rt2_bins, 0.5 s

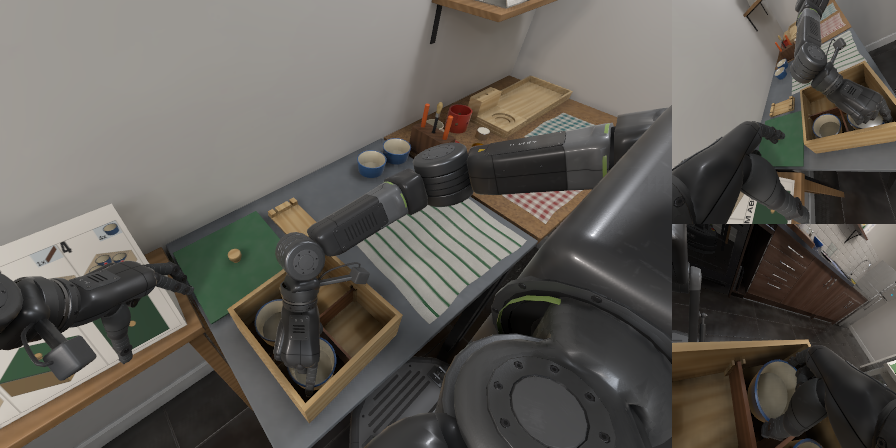R 255 234 59, 0 0 -100, -73 68 0, 60, tips 15 -2 125, 15 100 125, 6 45 63, -10 43 56, -22 42 51. L 398 397 243, 0 -1 -100, -42 91 -1, 96, tips 15 12 123, 24 -105 125, 6 -107 125, -10 -40 66, -22 -39 60. Base. Camera 60 329 692, 50 -42 -75, -66 -75 -2

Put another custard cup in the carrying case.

0 128 128 124 128 128 128 128 128 114 127 128 141 126 128 128 128 128 128 128 128 128 128 128 128 128 128 128 128 0 128 128 128 128 128 128 128 128 128 128 128 128 128 128 128 128 128 128
